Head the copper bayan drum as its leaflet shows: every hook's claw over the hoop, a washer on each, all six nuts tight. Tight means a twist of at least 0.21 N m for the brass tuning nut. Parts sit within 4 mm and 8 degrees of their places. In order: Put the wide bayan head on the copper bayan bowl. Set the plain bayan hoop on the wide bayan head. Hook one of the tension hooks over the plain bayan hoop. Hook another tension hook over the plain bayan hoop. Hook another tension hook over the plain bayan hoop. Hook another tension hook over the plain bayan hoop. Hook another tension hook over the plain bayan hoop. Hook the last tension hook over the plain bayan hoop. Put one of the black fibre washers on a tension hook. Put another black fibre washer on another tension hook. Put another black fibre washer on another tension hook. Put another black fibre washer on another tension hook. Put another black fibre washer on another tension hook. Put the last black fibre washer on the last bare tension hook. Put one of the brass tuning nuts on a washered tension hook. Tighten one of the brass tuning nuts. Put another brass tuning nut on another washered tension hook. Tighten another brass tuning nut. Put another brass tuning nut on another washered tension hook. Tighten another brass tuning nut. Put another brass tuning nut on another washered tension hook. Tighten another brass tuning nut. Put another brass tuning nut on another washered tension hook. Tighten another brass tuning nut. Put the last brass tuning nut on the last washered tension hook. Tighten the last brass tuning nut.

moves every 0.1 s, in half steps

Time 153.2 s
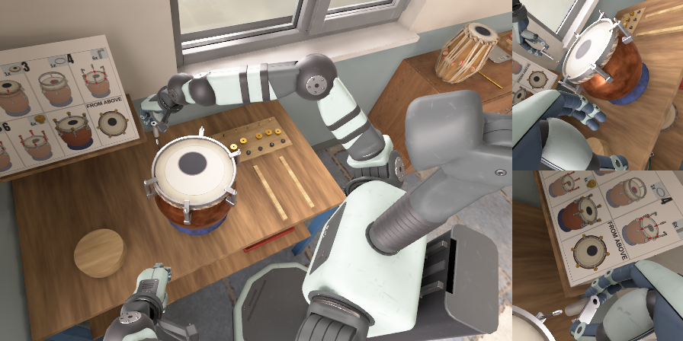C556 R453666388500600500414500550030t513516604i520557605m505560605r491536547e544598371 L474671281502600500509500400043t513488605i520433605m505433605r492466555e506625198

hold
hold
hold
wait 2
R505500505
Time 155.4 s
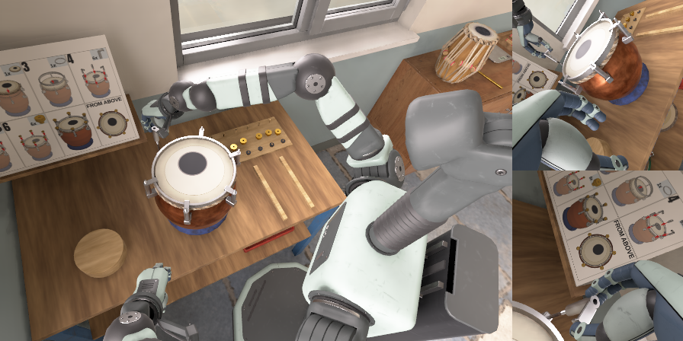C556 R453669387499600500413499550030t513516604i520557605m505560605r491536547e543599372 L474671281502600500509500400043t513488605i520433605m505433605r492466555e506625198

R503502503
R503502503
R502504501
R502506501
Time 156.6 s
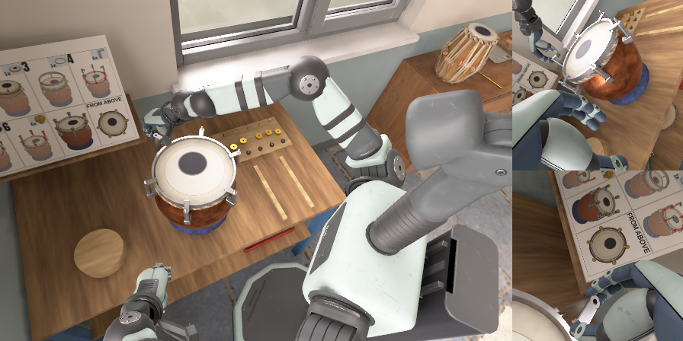C556 R453679387499600500412499547030t513516604i520557605m505560605r491536547e541603375 L474671281502600500509500400043t513488605i520433605m505433605r492466555e506625198

R504538501
R504530501
R502520501
R502510501
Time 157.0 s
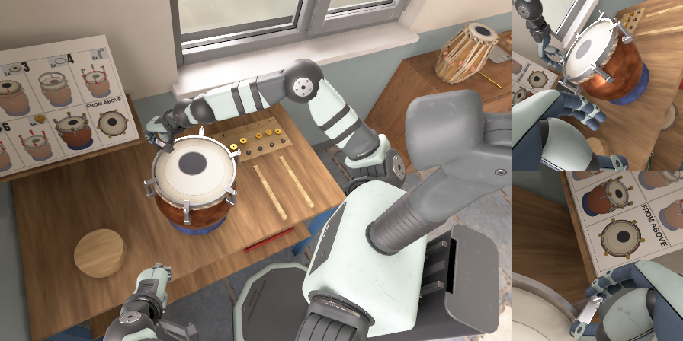C556 R453686387500600500411500545030t513516604i520557605m505560605r491536547e540606376 L474671281502600500509500400043t513488605i520433605m505433605r492466555e506625198

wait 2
Rt500509498i499496499m500495498
Rt500503500i500499500m500498500
Rt500499500i500501500m500501500
hold
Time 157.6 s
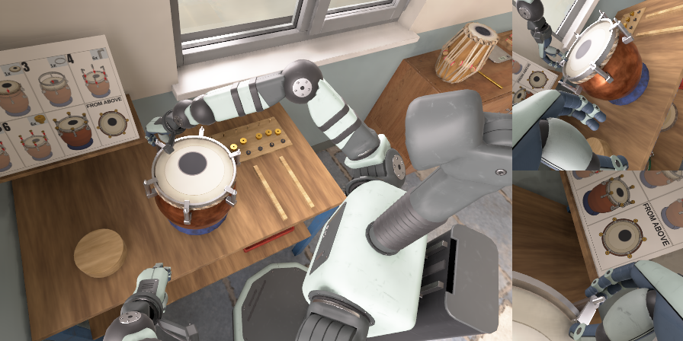C556 R453686387499600500411499545033t513514605i521558606m505561606r491536547e540606376 L474671281502600500509500400043t513488605i520433605m505433605r492466555e506625198

Ri500501500m500501500
Rt500499500i500501500m500501500
Rt500497500i500503500m500503500
Rt500494500i499509500m500506500r500499502
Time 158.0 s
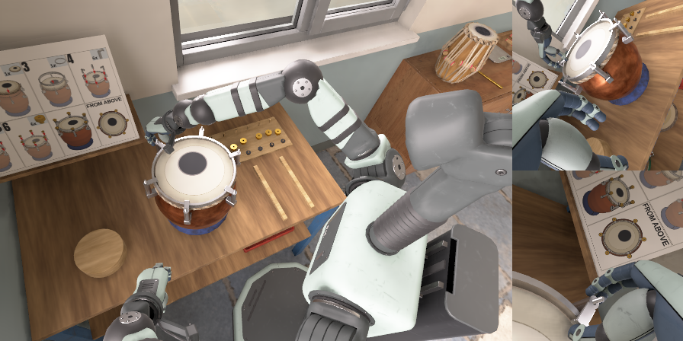C556 R453686387499600500411499545037t513513605i521561606m505563606r491536547e540606376 L474671281502600500509500400043t513488605i520433605m505433605r492466555e506625198

Rt500496500r501498505
Rt500499500r501498506
R504496499t500502500i500501500r501498505
R504482499t500502500r500500504
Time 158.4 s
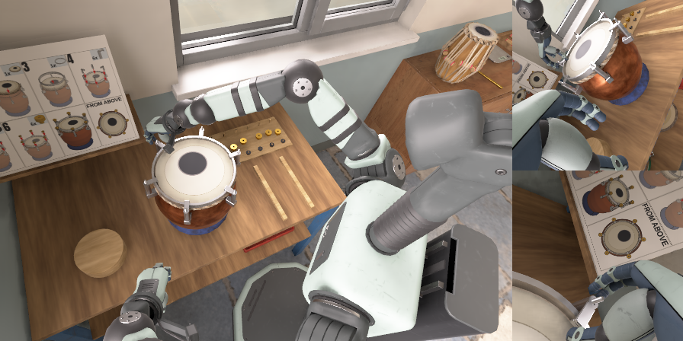C556 R453685387499600500411499545044t513511605i520567606m505568606r492534553e540606376 L474671281502600500509500400043t513488605i520433605m505433605r492466555e506625198

R504464501r500500503
R504448501
R502442501
R502448499
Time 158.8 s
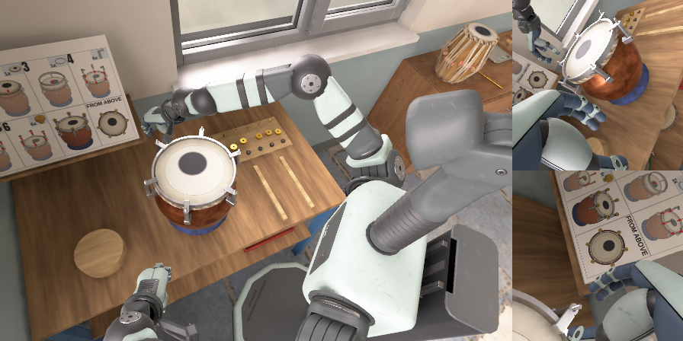C556 R453675387499600500411499545043t513511605i520567606m505568606r492534555e542601374 L474671281502600500509500400043t513488605i520433605m505433605r492466555e506625198

R504462501
R504480501
R502492501
hold
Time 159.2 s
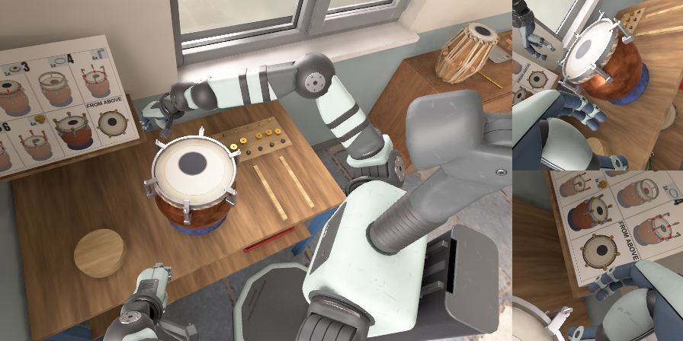C556 R453671387499600500411499545043t513511605i520567606m505568606r492534555e544599373 L474671281502600500509500400043t513488605i520433605m505433605r492466555e506625198

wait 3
Rt500499500i500501500m500499499
Rt500495501i499507501m500491496
Rt500487500i496515500m499478483
Rt500482499i494519498m500472468
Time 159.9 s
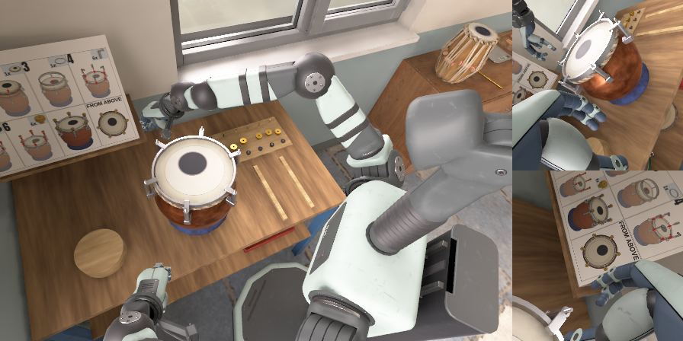C556 R453671387499600500411499545048t513504605i518577606m504552596r492534555e544599373 L474671281502600500509500400043t513488605i520433605m505433605r492466555e506625198

Rt500483498i495515497m501480464
Ri496508498m501490474
hold
Ri499501500m500499495
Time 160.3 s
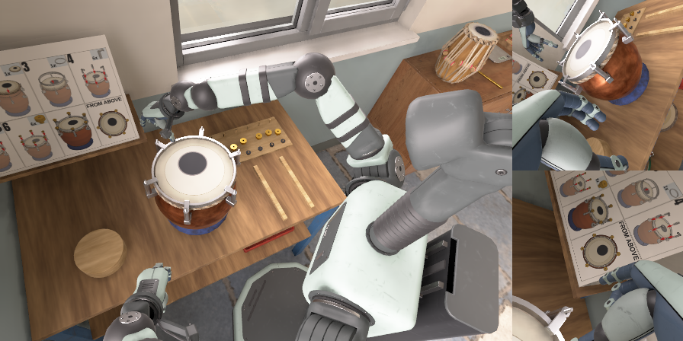C556 R453671387499600500411499545060t513490603i513589604m505536564r492534555e544599373 L474671281502600500509500400043t513488605i520433605m505433605r492466555e506625198

hold
R510498506498498501500t500507501i500492501
R525498516498496501500t500510499i500489497
R542496528500494500500t500512494i500489495
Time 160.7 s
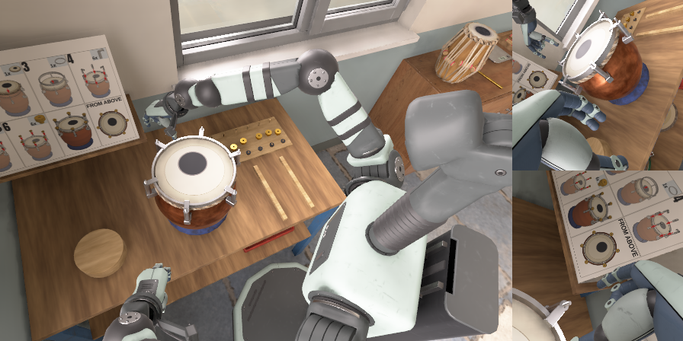C556 R456671389500600499410500544048t513497604i513579604m505537562r492534555e546598375 L474671281502600501509500400043t513488605i520433605m505433605r492466555e506625198

R560494540501492502500t500512489i500492491
R575494551500488500500t500511488i500492489
R591494563500486500500t500510492i500491492
R599498571500484500500t501510495i501490495
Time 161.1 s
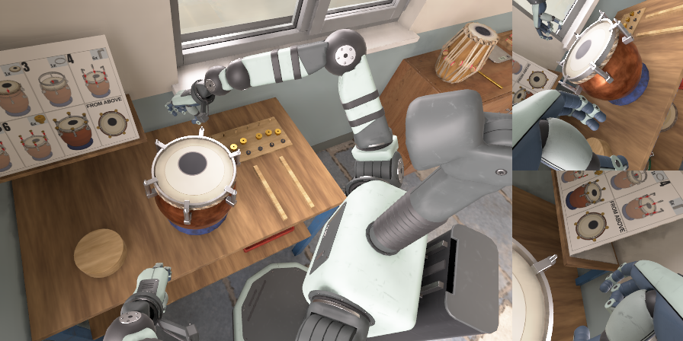C556 R473670401499600500406499535029t513511592i513568592m505537562r492534555e560593386 L474671281502600501509500400043t513488605i520433605m505433605r492466555e506625198

R603510572500482500500t501510498i501490499
R601528571500482500500t500505499i500495500
R591556563499480498500t500502500i500495500
R575582551499478498500i500497500e547546562
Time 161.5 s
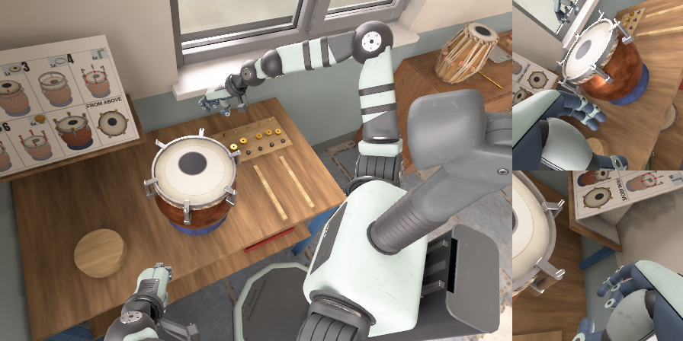C556 R493679416499600500402499521018t514518590i514560592m505537562r492534555e578594400 L474671281502600501509500400043t513488605i520433605m505433605r492466555e506625198

R553606536500480500500e519560557
R533620523500482500500t500502500e492566548
R518624514502484499500t500501500i500498500e473570540
R512624507502484499500t501503499i501496499m500500499r500500499
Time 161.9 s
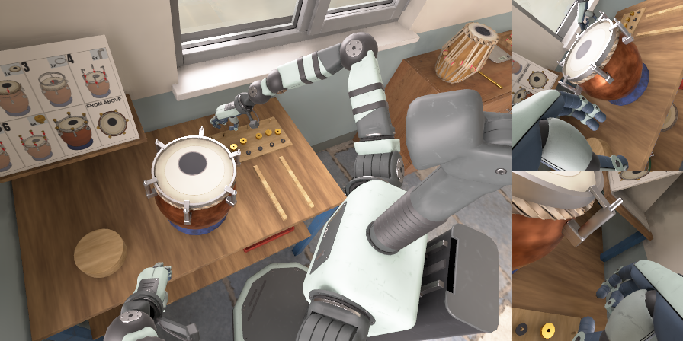C556 R500705421500600500400500508016t514519591i514558592m505537562r492534555e578608411 L474671281502600500509500400043t513488605i520433605m505433605r492466555e506625198

R512622505500484500500t500502500i500499500m500500501r500500501
R510612506498486501500i500501500m500500501
R509598504501488502500t500501500m500500501r500500501
R507586502501492502500
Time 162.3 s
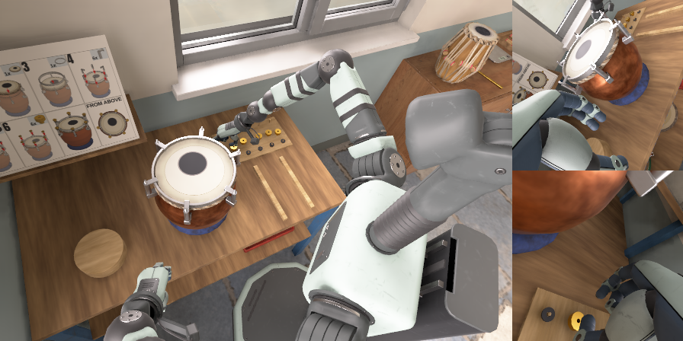C556 R502729422500600500400500498014t514521590i514558591m505536563r492534556e571624415 L474671282502600500509500400043t513488605i520433605m505433605r492466555e506625198

R504572501500494500500
R502558501
R502542499
R502528499
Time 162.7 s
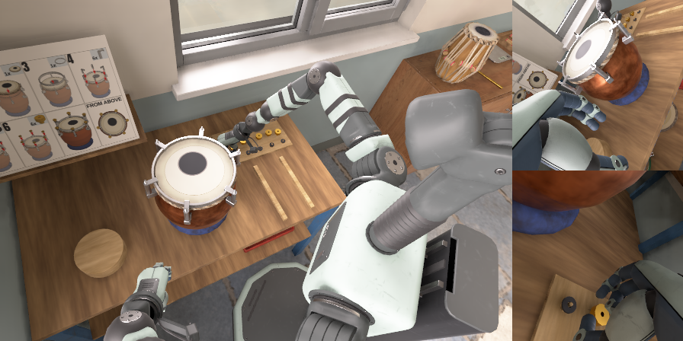C556 R502741422501600500400501496013t514521590i514558591m505536563r492534556e566634416 L474671281502600500509500400043t513488605i520433605m505433605r492466555e506625198

R502512499
hold
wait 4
R499498498
hold
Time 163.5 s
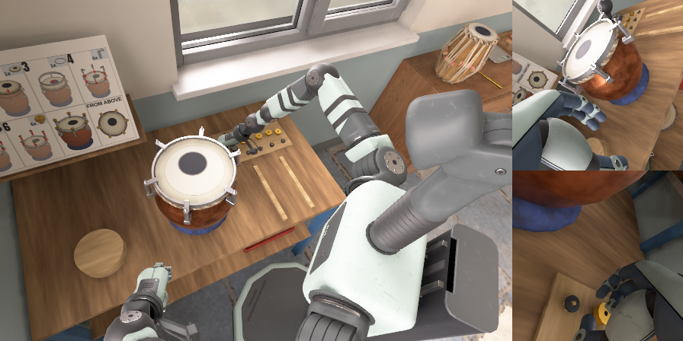C556 R502742422500600500400500496013t514521590i514558591m505536563r492534556e565636416 L474671281502600500509500400043t513488605i520433605m505433605r492466555e506625198

hold
hold
R500508494
R497518488501500502500
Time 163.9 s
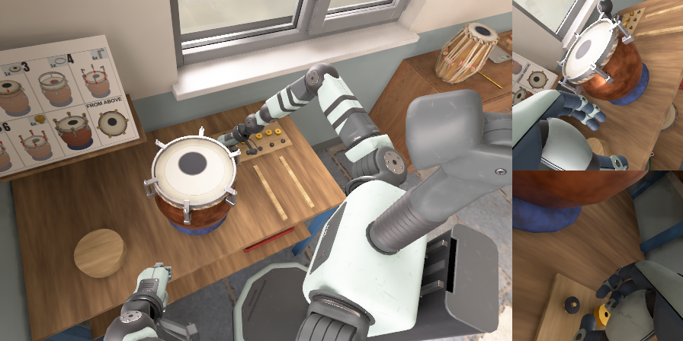C556 R502743421501600500400501496013t514521590i514558591m505536563r492534556e565636416 L474671281502600500509500400043t513488605i520433605m505433605r492466555e506625198

R496526491
R498528492
R500522494
R501516498
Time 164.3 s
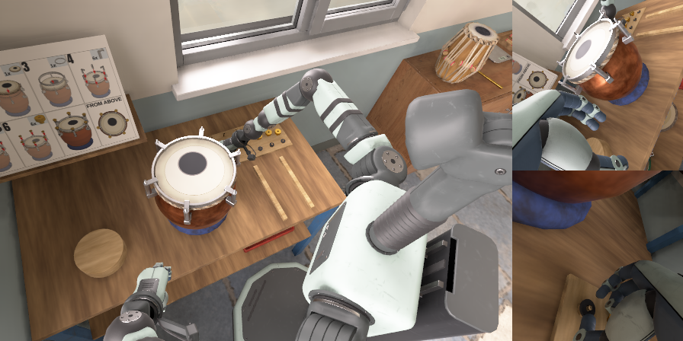C556 R501748420500600500400500496013t514521590i514558591m505536563r492534556e562641415 L474671281502600500509500400043t513488605i520433605m505433605r492466555e506625198

hold
hold
hold
Rt500503500i500497500
Rt501505500i501495500
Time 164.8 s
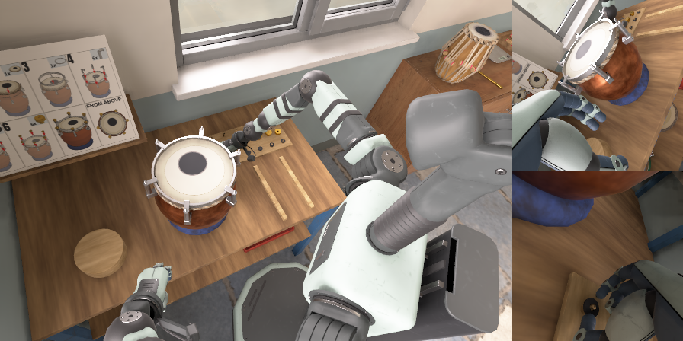C556 R501749420500600500400500496012t514522590i514557592m505536563r492534556e562642415 L474671281502600500509500400043t513488605i520433605m505433605r492466555e506625198

hold
Ri500495500
Ri500495500
Rt500499500i500497500
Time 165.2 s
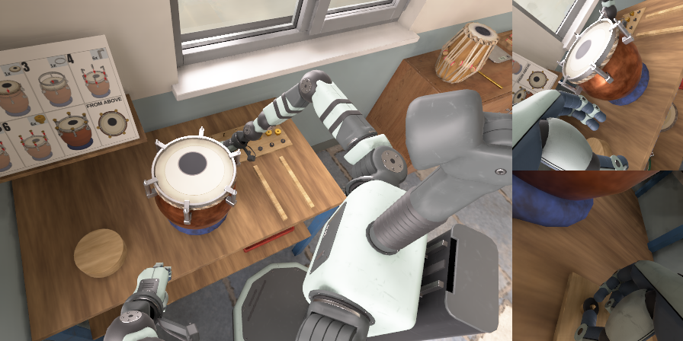C556 R501749420500600500400500496007t515525591i515552592m505536563r492534556e562642415 L474671281502600500509500400043t513488605i520433605m505433605r492466555e506625198

R502500499i501498499m500500499r500500499
Rt500502498i501497498m500500497r500500497
hold
Rt500505498i500496498m500500497
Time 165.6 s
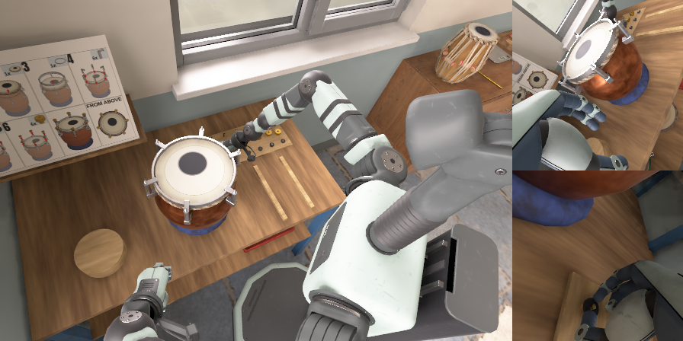C556 R501749420500600500400500496007t515525590i515552592m505536560r492534553e562642415 L474671281502600500509500400043t513488605i520433605m505433605r492466555e506625198

Rm500500497r500500498
Rr500500498
Rt500504499m500500497r500500498
R502490499
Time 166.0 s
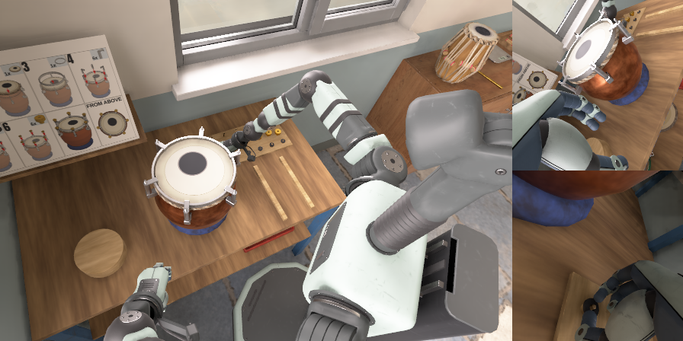C556 R501749420500600500400500496007t515525590i515552591m505537557r492534551e562642415 L474671281502600500509500400043t513488605i520433605m505433605r492466555e506625198

R502474499m500500497r500500498
R502458499e518470506
R502446499e520462505
R502436499i501496499m500501499r500501499
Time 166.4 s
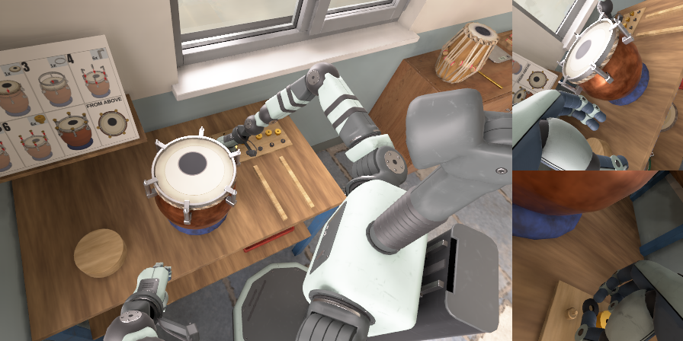C556 R501740420500600500400500496007t515525591i515551591m505537554r492534550e565635416 L474671281502600500509500400043t513488605i520433605m505433605r492466555e506625198

R502426499500498500500
R502412499500496500500
R502394499500494500500
R504378499500494500500r500501499
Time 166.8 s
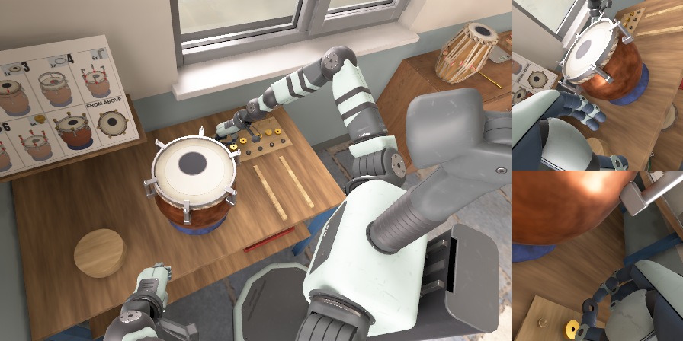C556 R501719420499600500400499493007t514525591i515551592m505537554r492535549e572621415 L474671281502600500509500400043t513488605i520433605m505433605r492466555e506625198

R506368498499494498500
R503362497499492498500
R500362494500492500500e544434470
R496368478500492500500e537440466
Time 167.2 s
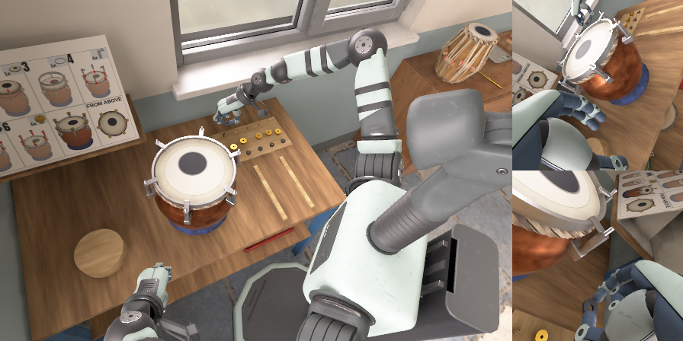C556 R501690419499600500401499487007t514525591i515551592m505537554r492536548e582604410 L474671281502600500509500400043t513488605i520433605m505433605r492466555e506625198

R489378451499492498500e520442460
R479402421499492498500
R472436392500492500500
R466470377500492500500
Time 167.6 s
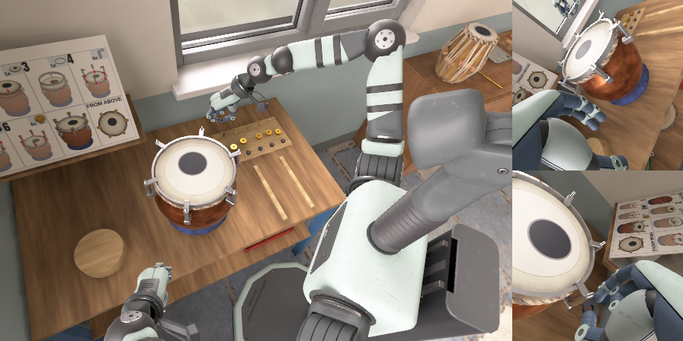C556 R495671400499600500402499481007t514525591i515551592m505537554r492536548e585593400 L474671281502600500509500400043t513488605i520433605m505433605r492466555e506625198

R464494371500492500500
R464506369500492500500
R464508369500494500500
R466510370500494500500
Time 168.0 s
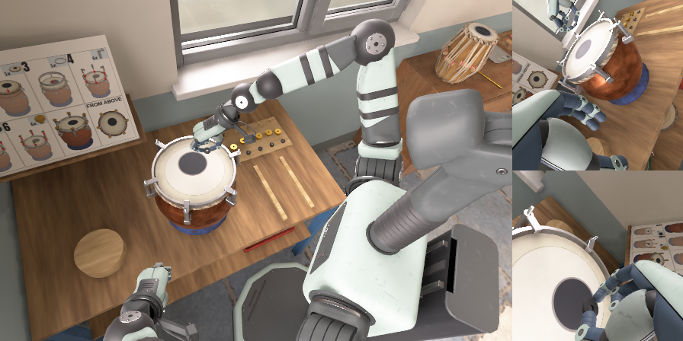C556 R487673371500600500403500476007t514525591i515551592m505537554r492536548e573588390 L474671281502600500509500400043t513488605i520433605m505433605r492466555e506625198

R467508374500494500500t501505498
R470508384498494501500
R473506397498494501500
R478508415
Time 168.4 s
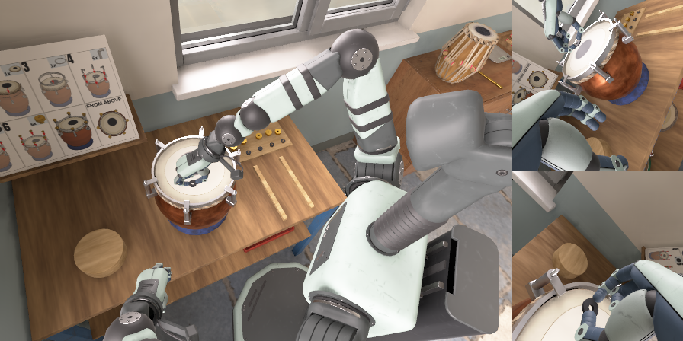C556 R480674346500600500404500472007t515525591i515551592m505537554r492536548e561586376 L474671281502600500509500400043t513488605i520433605m505433605r492466555e506625198

R482510430501496502500
R489514449e469514477
R494518470e475516490
R499516488498498501500e482512494
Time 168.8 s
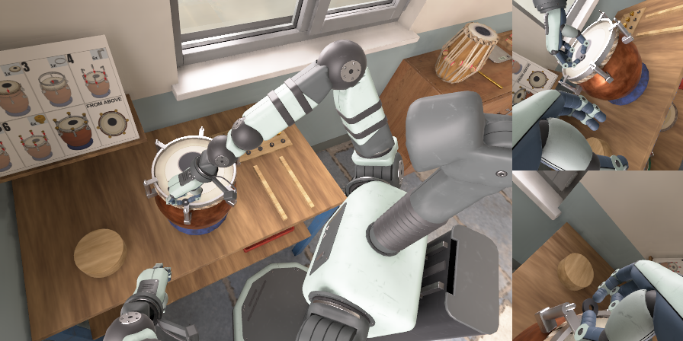C556 R477678337500600500404500470007t515525591i515551592m505537554r492536548e554588370 L474671281502600500509500400043t513488605i520433605m505433605r492466555e506625198

R501506496e491506496
Re496502499
hold
hold
R502500501
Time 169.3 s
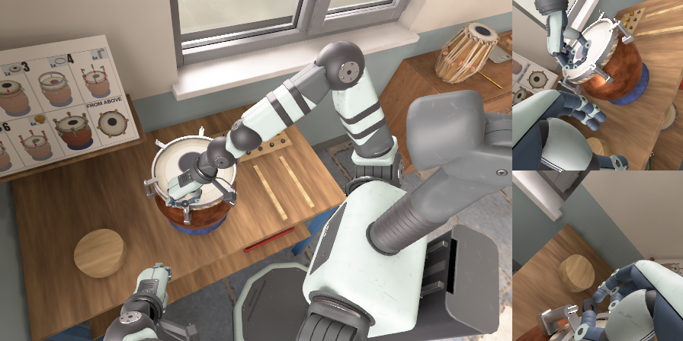C556 R477679336500600500405500470007t515525591i515551592m505537554r492536548e553589370 L474671281502600500509500400043t513488605i520433605m505433605r492466555e506625198

hold
R503500503
hold
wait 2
R504500501
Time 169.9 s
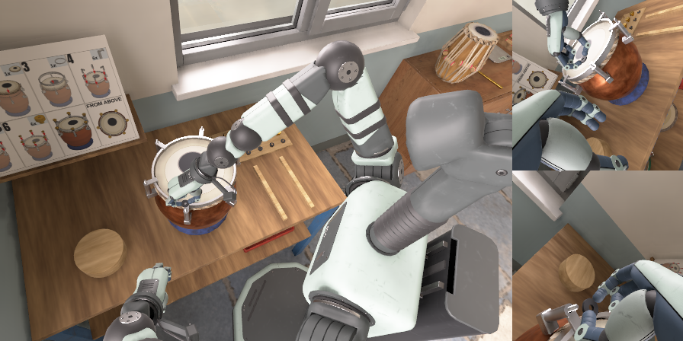C556 R477679336500600500405500470007t515525591i515551592m505537554r492536548e553589370 L474671281502600500509500400043t513488605i520433605m505433605r492466555e506625198

R507502496
R511502493
R511504493
R511506495
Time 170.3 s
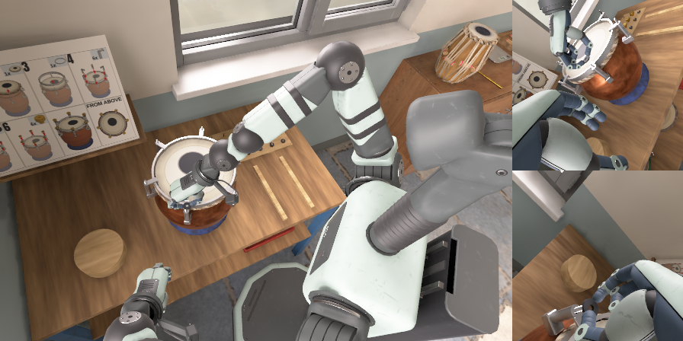C556 R479680335500600500405500470007t515525591i515551592m505537554r492536548e553589369 L474671281502600500509500400043t513488605i520433605m505433605r492466555e506625198

R509506496
R505506497
R500506500
R499506502
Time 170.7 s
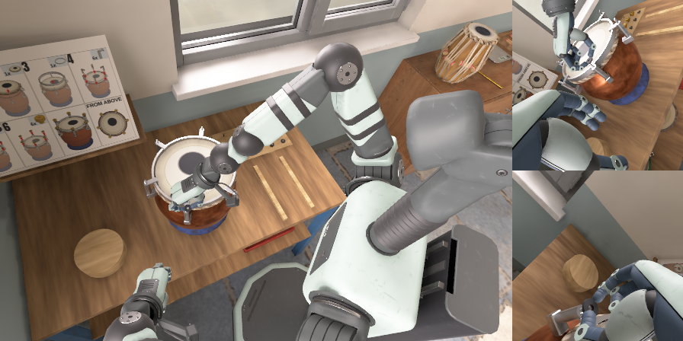C556 R479681334500600500405500470007t515525591i515551592m505537554r492536548e553589369 L474671281502600500509500400043t513488605i520433605m505433605r492466555e506625198

R497506505
hold
R499502502
hold
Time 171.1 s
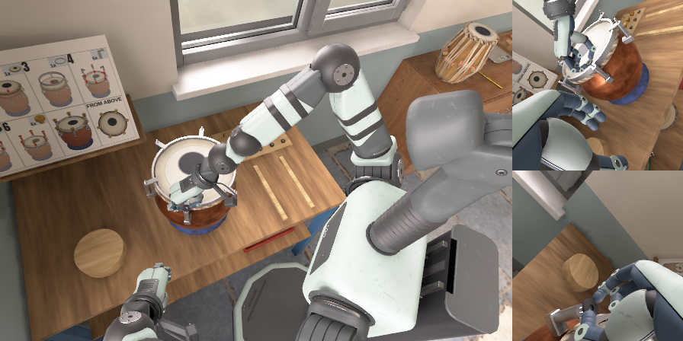C556 R478683335500600500405500470007t515525591i515551592m505537554r492536548e552590369 L474671281502600500509500400043t513488605i520433605m505433605r492466555e506625198

R501502502
R501502502
R502504501
R504508501
